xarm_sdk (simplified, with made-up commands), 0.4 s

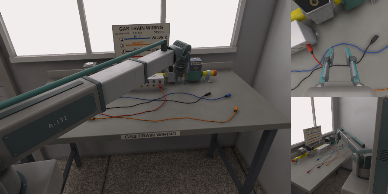R 646 -658 93, 40 -19 -90, -45 -89 -1, 32. Base. Camera -258 -321 558, 85 -13 -51, -17 -99 -3
arm.set_servo_cartesian([645.8, -658.2, 92.5, -179.7, -26.2, -26.7])
arm.set_gripper_position(283)
base.move(0.0, 0.0, 0.0)

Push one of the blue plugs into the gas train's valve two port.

arm.set_servo_cartesian([606.5, -751.4, 88.9, -180.0, -26.2, -45.4])
